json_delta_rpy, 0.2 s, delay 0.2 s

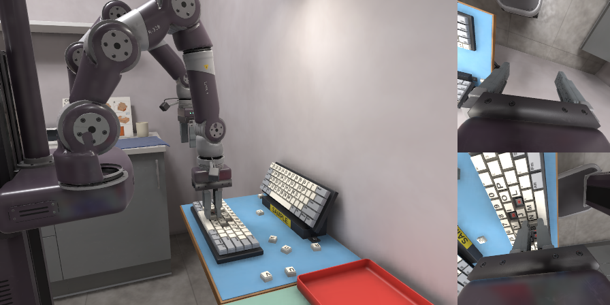R 330 -160 47, 0 0 -100, -99 13 0, 17. L 382 178 177, 0 0 -100, 0 100 0, 94. Base. Camera 67 -816 369, 42 88 -22, 90 -44 -2

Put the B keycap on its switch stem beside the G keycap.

{"right": {"position": {"x": -0.2, "y": 0.1, "z": -0.8}, "grip": 0.14}}
